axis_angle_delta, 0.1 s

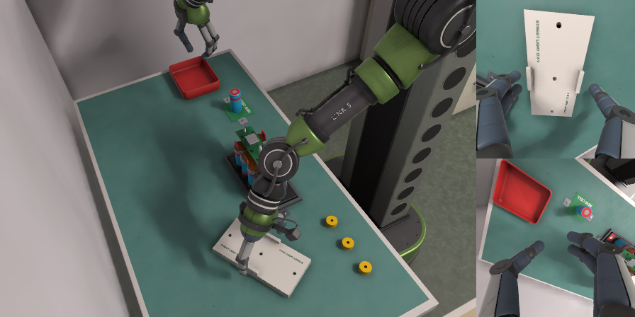R 363 -285 904, 0 0 -100, -58 82 0, 35, tips 0 -26 145, 12 26 146, -12 26 146. L 449 231 750, 0 0 -100, 88 48 0, 105, tips 0 62 145, 12 -61 147, -12 -60 147. Base. Camera 635 618 1557, -24 -60 -76, -90 43 -6

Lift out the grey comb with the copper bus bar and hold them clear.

right position: 0.0 0.0 0.0; rotation: 0.11 -0.99 -0.01 0.1; gripper: 3.5; thumb: 0.0 0.0 0.0; index: 0.0 0.0 0.0; middle: 0.0 0.0 0.0
left position: -0.5 -0.8 7.1; rotation: 0.00 0.01 -1.00 5.3; gripper: 10.6; thumb: 0.0 0.1 0.0; index: 0.0 0.0 0.0; middle: 0.0 0.0 0.0
base: 0.0 0.0 0.0
